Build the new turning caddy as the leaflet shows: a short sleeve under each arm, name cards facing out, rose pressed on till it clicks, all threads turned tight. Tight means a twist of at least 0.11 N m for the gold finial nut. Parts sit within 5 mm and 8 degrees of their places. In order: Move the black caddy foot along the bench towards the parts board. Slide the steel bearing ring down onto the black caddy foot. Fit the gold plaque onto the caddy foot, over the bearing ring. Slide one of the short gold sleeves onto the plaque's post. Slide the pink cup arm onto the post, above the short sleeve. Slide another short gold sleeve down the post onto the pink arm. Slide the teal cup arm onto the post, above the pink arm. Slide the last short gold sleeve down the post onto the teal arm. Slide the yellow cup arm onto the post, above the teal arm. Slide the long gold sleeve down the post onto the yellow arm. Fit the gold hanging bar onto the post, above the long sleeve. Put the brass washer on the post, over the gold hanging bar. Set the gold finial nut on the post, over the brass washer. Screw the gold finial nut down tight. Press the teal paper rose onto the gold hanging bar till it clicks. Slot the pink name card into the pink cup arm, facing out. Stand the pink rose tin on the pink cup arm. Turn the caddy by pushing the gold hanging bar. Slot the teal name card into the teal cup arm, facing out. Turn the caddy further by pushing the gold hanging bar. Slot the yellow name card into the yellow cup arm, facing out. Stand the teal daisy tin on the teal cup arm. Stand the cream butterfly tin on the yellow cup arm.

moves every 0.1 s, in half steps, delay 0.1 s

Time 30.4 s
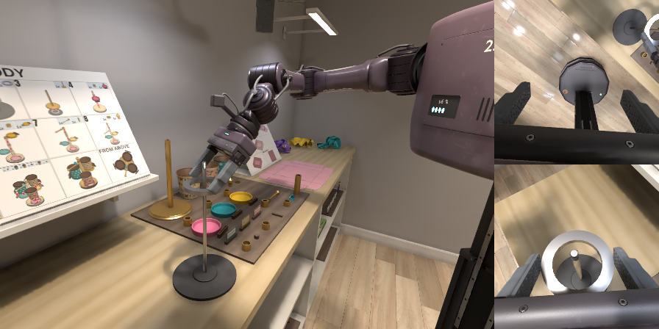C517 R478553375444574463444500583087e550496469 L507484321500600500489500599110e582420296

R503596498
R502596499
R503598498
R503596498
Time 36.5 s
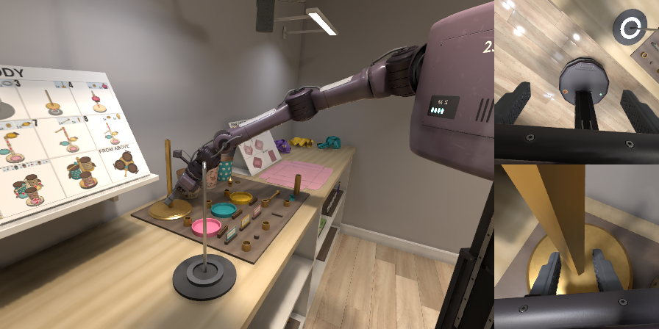C517 R434599455433574496494500600038e548511462 L507484321500600500489500599110e582420296

R503496498500500500462
hold
hold
hold
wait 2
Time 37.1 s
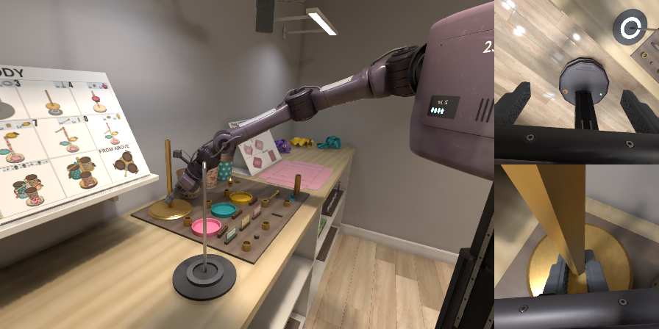C517 R434599455433574496494500600016e548511462 L507484321500600500489500599110e582420296

R503492498
R503482498
R503460498
R507436496501498502500
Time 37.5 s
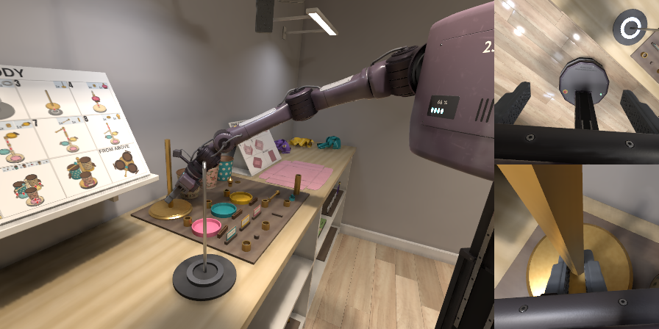C517 R434598455433575496494500600016e548510462 L507484321500600500489500599110e582420296

R520422486501494502500
R536414474500490500500
R550414463498488501500
R558418457498486501500
